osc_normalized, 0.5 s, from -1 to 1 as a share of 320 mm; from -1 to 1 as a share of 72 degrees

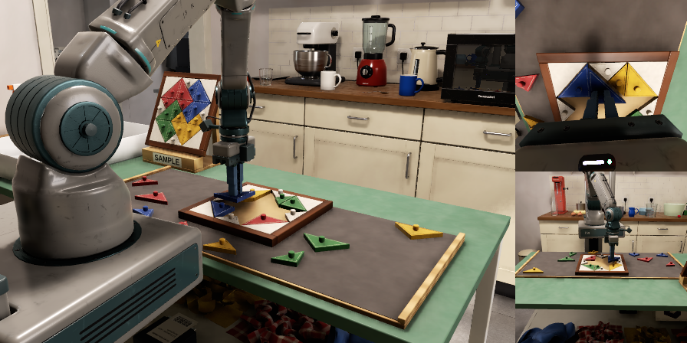R 551 51 63, 0 0 -100, 100 -5 0, 10. Base. Camera -332 -496 423, 84 46 -29, 48 -88 0

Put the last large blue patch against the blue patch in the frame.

[-0.005, 0.011, -0.050, 0.000, 0.000, 0.000, 0.99, 0.000, 0.000, 0.000]
